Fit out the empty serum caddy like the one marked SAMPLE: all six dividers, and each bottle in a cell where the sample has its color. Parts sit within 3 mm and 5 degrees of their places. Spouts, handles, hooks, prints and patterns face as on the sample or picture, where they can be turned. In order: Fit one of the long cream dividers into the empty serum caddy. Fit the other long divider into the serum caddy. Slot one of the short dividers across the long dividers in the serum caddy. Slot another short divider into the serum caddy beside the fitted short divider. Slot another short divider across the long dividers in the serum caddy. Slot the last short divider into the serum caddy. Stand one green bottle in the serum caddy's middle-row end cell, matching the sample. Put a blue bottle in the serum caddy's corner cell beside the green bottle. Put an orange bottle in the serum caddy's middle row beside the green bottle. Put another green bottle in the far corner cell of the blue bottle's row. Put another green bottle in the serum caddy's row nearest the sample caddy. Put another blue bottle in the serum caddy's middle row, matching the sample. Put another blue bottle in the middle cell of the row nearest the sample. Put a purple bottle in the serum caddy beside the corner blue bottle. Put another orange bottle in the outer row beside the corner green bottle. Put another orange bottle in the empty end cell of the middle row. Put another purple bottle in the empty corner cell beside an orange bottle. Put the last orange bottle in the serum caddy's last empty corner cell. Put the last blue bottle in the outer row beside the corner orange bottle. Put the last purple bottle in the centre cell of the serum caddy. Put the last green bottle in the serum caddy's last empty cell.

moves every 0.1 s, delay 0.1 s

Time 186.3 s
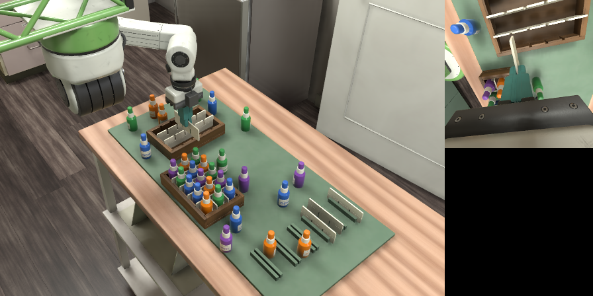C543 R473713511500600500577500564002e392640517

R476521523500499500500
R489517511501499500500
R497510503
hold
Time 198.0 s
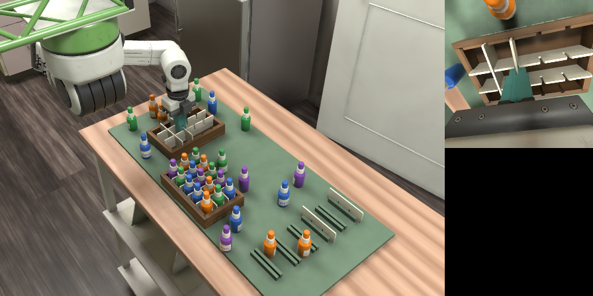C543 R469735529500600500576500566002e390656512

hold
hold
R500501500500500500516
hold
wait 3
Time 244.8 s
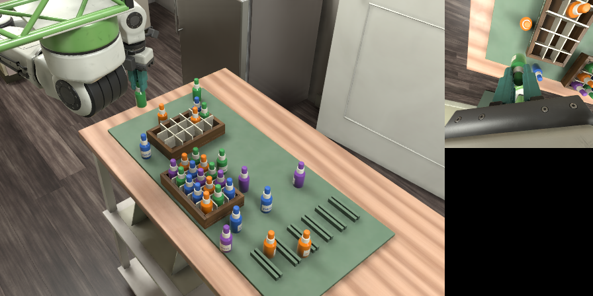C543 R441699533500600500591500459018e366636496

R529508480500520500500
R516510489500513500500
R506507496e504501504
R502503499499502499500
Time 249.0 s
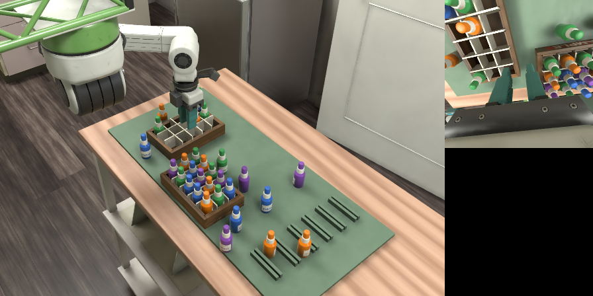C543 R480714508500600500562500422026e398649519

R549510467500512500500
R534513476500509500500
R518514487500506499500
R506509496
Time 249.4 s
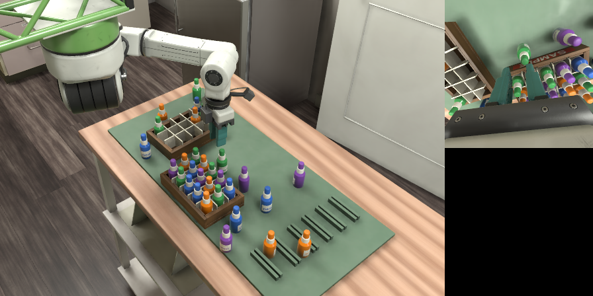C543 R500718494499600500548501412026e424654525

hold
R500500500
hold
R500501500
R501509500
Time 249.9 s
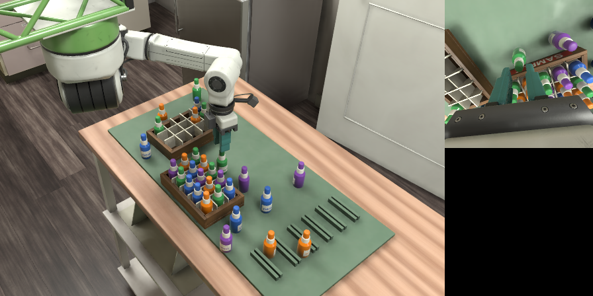C543 R501720493500600500546500411026e425655525

R501518500
R501523500
R500522500
R500513500
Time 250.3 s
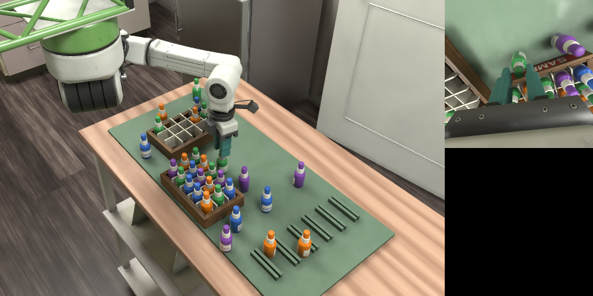C543 R502727493500600500546500411026e425659524

hold
hold
R500500500500500500474
hold
hold
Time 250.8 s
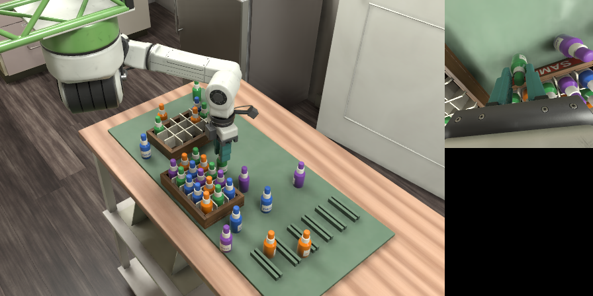C543 R502730493500600500546500411026e425661523

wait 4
R500499500
hold
hold
hold
R500493500
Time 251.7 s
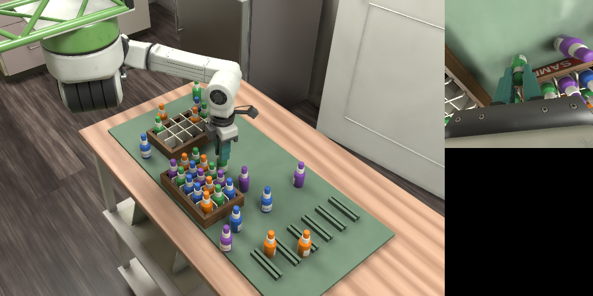C543 R502730493500600500546500411018e425660523

R500486500500498500500
R499481500500494500500
R498480500500490500500
R498478501500483500500
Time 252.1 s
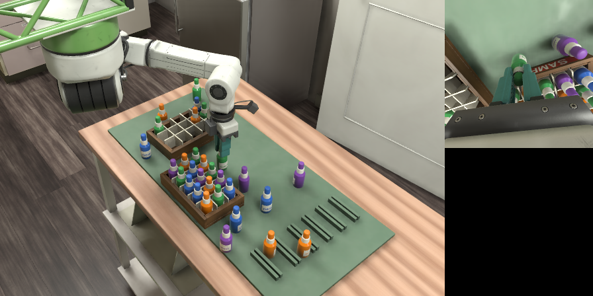C543 R501725493500600500549500413018e425659524

R497478502500477501500
R497479503500470500500
R496480504500465500500
R494480505500460500500
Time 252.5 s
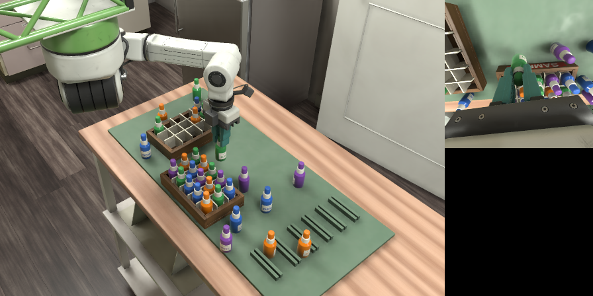C543 R500716494500600500575500434018e423658524

R493480506500457500500
R492481507500456500500e491491501
R491483507500457500500e490485503
R490484508500457500500e488484503
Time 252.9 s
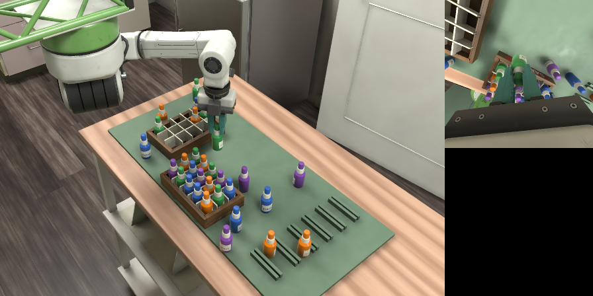C543 R498708497500600500599500489018e420658523

R489485509500456500500e487484502
R487486511500456500500e484489499
R486488512500456500500e483493497
R485492512499456500500e480485498
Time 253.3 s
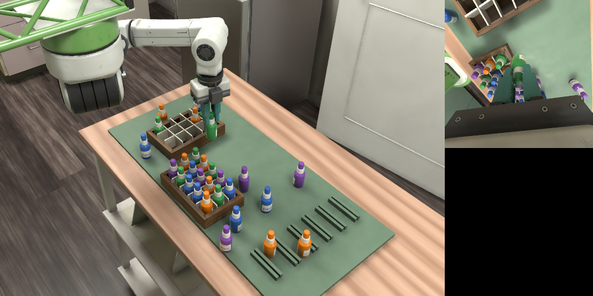C543 R493702500500600500586499550018e414652524

R484494513500456500500e480489496
R484497514500456501500e480499494
R484499514500457500500e481506491
R484500514500457500500e481509490
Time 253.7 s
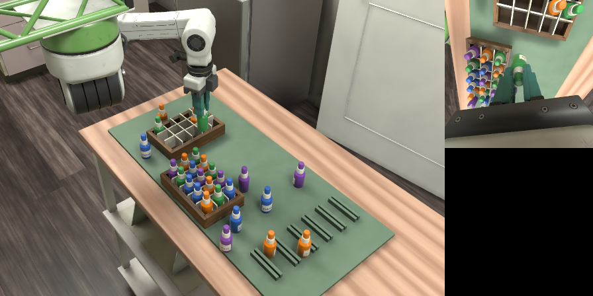C543 R486699506500600500538500592018e406649522

R484499513500457500500e481499492
R484500513500461501500e481489495
R483501514500466501500e481490494
R484503514500473500500
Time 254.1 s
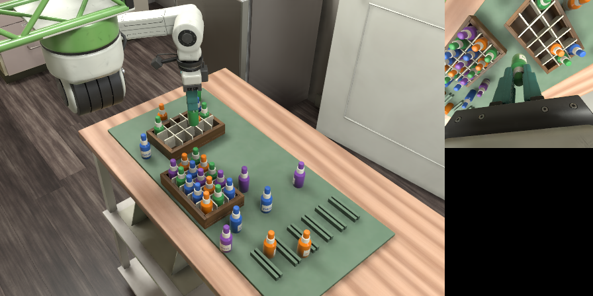C543 R479699512500600500478500598018e397648518

R485505513500479500500
R488508510500486500500
R491509507500491500500
R495506504
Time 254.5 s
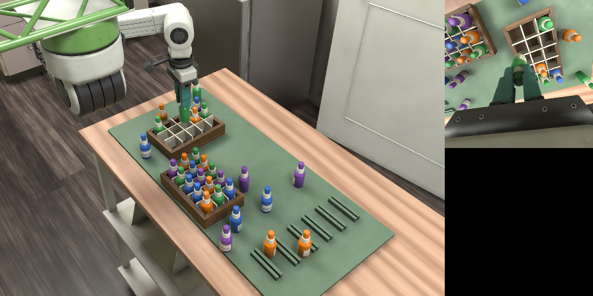C543 R473701517500600500448500585018e391649514

hold
R500500500
hold
R500501499
R499507499
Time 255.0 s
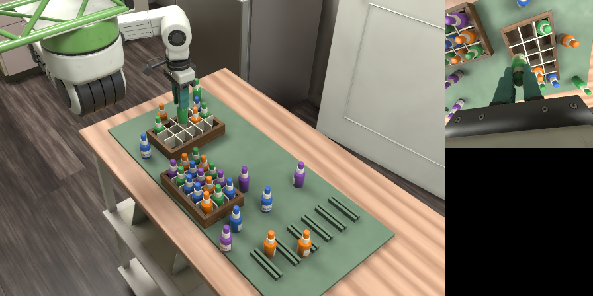C543 R472703518500600500445500583018e390650513

R499515498
R499524498
R499529499
R500526500
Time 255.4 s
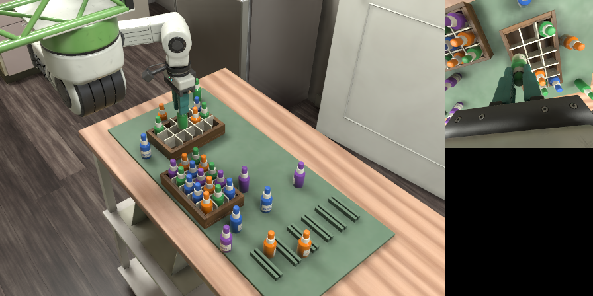C543 R471709518500600500445500583018e389654512

R500520500e500508497
R500522499e500507497
R500526499
R500523500
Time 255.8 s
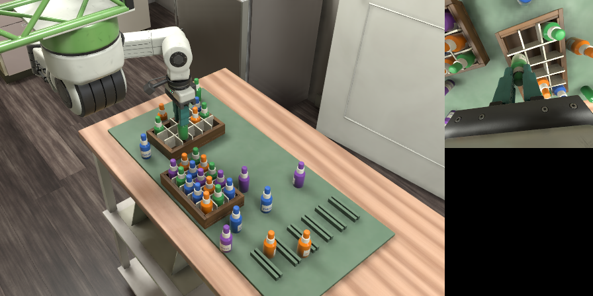C543 R471720518500600500445500584018e389659510

R500516500
R500508500
R500502500
hold
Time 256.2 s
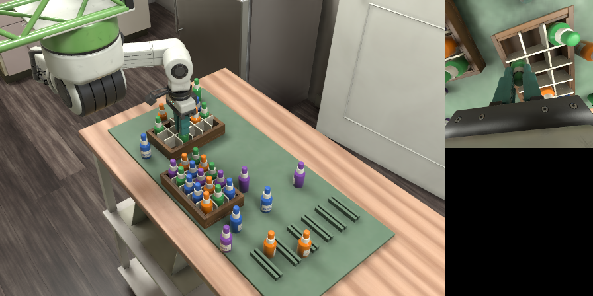C543 R471727518500600500445500584018e389663509

hold
R500500500500499500510
R500500500500499500508
hold
hold
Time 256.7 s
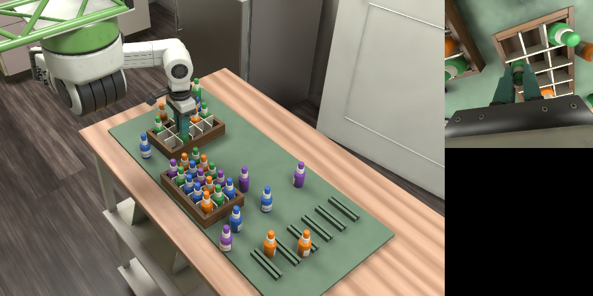C543 R471727518500600500444500583022e389663508

hold
hold
hold
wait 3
R500490500
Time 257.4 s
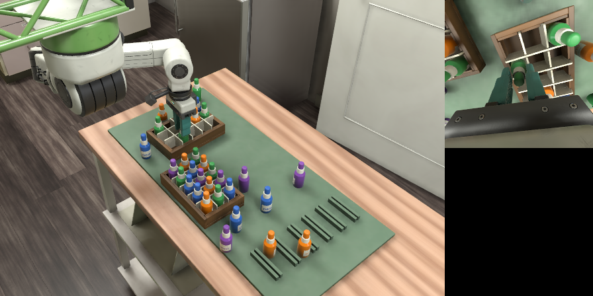C543 R471727518500600500444500583026e389663508

R499480500
R496474499
R490473496
R472479492500501500500
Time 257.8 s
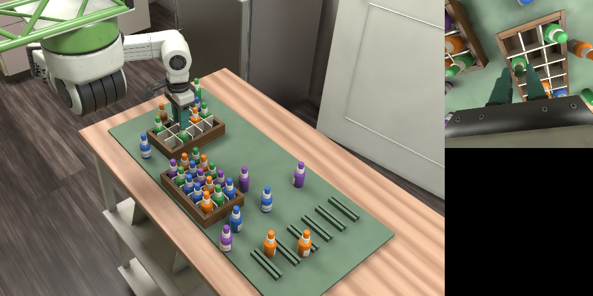C543 R470719517500600500444500583026e388660509

R454488487
R444499483500501500500e448489457
R445508483500501500500e452490452
R461514488
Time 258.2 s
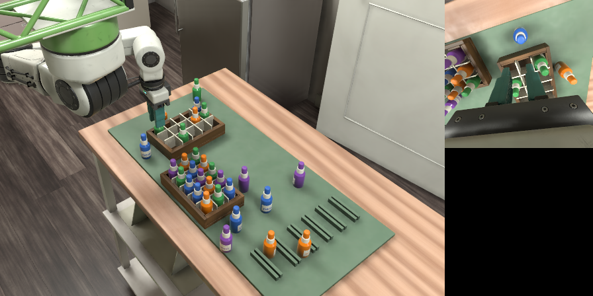C543 R451716511500600500445500584026e372655498

R479514493500501500500
R492510497
hold
hold
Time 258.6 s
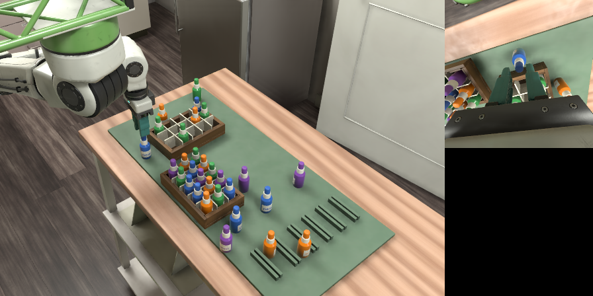C543 R442720509500600500446500584026e363654486

hold
hold
R500509500
R500519499
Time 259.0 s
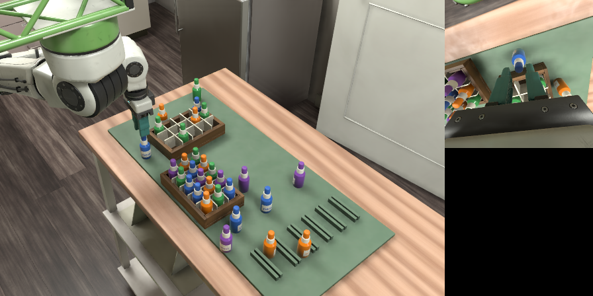C543 R442721509500600500446500584026e363654486

R500523499
R500521500
R500513500
hold
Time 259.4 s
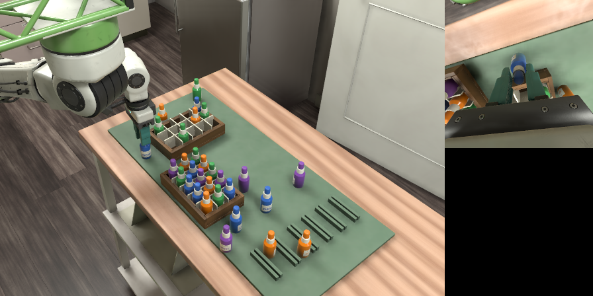C543 R442730509500600500446500584026e364659485

hold
hold
R500500500500500500474
hold
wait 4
